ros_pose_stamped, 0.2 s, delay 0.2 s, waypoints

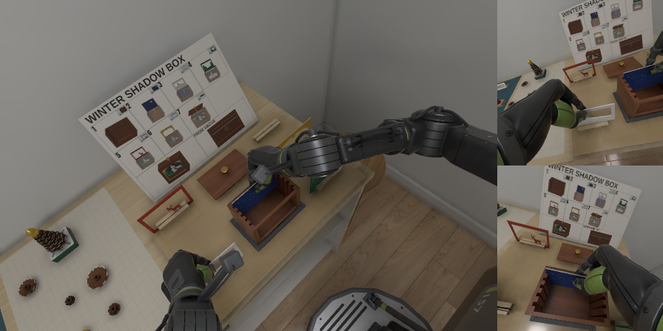R 514 6 137, 8 38 -92, 98 -18 2, 0, tips 15 36 124, 17 52 125, 6 45 63, -10 42 56, -22 42 51. L 443 202 145, 9 -31 -95, -98 -17 -4, 0, tips 15 -39 124, 17 -51 126, 6 -43 68, -10 -40 60, -21 -40 54. Base. Camera 229 161 728, 48 -26 -84, -66 -74 -15
right_pose: {position: {x: 0.5142, y: 0.0059, z: 0.1371}, orientation: {x: -0.753, y: -0.628, z: -0.156, w: 0.120}}
right_gripper: {position: 0.0000}
right_thumb: {thumb_x: 0.0146, thumb_y: 0.0363, thumb_z: 0.1244}
right_index: {index_x: 0.0167, index_y: 0.0521, index_z: 0.1249}
right_middle: {middle_x: 0.0063, middle_y: 0.0450, middle_z: 0.0628}
right_ring: {ring_x: -0.0101, ring_y: 0.0420, ring_z: 0.0560}
right_little: {little_x: -0.0219, little_y: 0.0417, little_z: 0.0506}
left_pose: {position: {x: 0.4425, y: 0.2019, z: 0.1447}, orientation: {x: 0.753, y: -0.637, z: 0.137, w: 0.091}}
left_gripper: {position: 0.0000}
left_thumb: {thumb_x: 0.0151, thumb_y: -0.0392, thumb_z: 0.1240}
left_index: {index_x: 0.0174, index_y: -0.0509, index_z: 0.1255}
left_middle: {middle_x: 0.0061, middle_y: -0.0434, middle_z: 0.0675}
left_ring: {ring_x: -0.0096, ring_y: -0.0404, ring_z: 0.0602}
left_little: {little_x: -0.0211, little_y: -0.0396, little_z: 0.0542}
base: {forward: 0.0000, left: 0.0000, turn_left: 0.000}

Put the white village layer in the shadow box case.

right_pose: {position: {x: 0.5086, y: -0.0098, z: 0.1539}, orientation: {x: -0.752, y: -0.628, z: -0.158, w: 0.122}}
right_gripper: {position: 0.0134}
right_thumb: {thumb_x: 0.0147, thumb_y: 0.0233, thumb_z: 0.1244}
right_index: {index_x: 0.0148, index_y: 0.0691, index_z: 0.1249}
right_middle: {middle_x: 0.0063, middle_y: 0.0440, middle_z: 0.0678}
right_ring: {ring_x: -0.0101, ring_y: 0.0410, ring_z: 0.0600}
right_little: {little_x: -0.0219, little_y: 0.0407, little_z: 0.0546}
left_pose: {position: {x: 0.4419, y: 0.2023, z: 0.1903}, orientation: {x: 0.753, y: -0.637, z: 0.136, w: 0.092}}
left_thumb: {thumb_x: 0.0169, thumb_y: -0.0509, thumb_z: 0.1195}
left_index: {index_x: 0.0188, index_y: -0.0401, index_z: 0.1215}
left_middle: {middle_x: 0.0061, middle_y: -0.0434, middle_z: 0.0645}
left_ring: {ring_x: -0.0096, ring_y: -0.0414, ring_z: 0.0572}
left_little: {little_x: -0.0211, little_y: -0.0406, little_z: 0.0522}
base: {forward: -0.0004, left: -0.0002, turn_left: 0.000}
